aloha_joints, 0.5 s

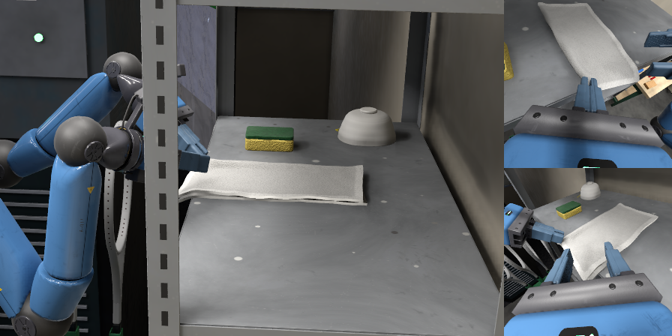R joints 64 29 142 66 -107 166, 418 -465 1435, 93 8 -35, 11 -99 8, 60. L joints -46 54 80 27 -84 157, 513 -373 1399, 16 -81 -56, -98 -19 0, 4. Torso joints 843. Camera -360 -1473 1885, 64 69 -34, 74 -67 2
[-0.797, 0.951, 1.401, 0.473, -1.470, 2.741, 0.04, 1.119, 0.500, 2.471, 1.150, -1.865, 2.893, 0.63, 0.843]

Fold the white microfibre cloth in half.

[-0.798, 0.951, 1.402, 0.472, -1.470, 2.741, 0.00, 1.161, 0.467, 2.475, 1.210, -1.825, 2.730, 0.63, 0.843]
